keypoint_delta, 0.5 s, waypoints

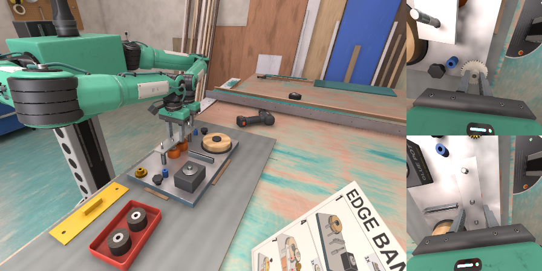R -109 404 672, 0 100 0, -88 0 48, 43. L -74 452 860, -1 100 0, -87 0 49, 22. Base. Camera 1317, 0 51 86, 100 1 0

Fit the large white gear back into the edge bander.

R499516499493500507511500497 L499500500520500489482500510 B500500500
